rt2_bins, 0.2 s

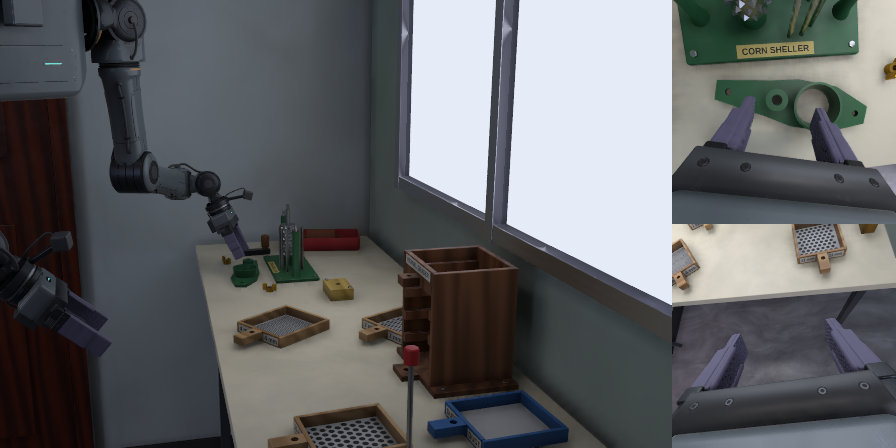R 503 -148 990, 39 63 -67, 85 -52 0, 94. L 2 636 865, 34 25 -91, 61 -80 0, 67. Base. Camera 1436 -737 1408, -61 76 -23, 78 62 0

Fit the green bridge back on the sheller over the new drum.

0 128 128 128 128 128 128 0 130 130 123 128 128 128 74 128 128 128
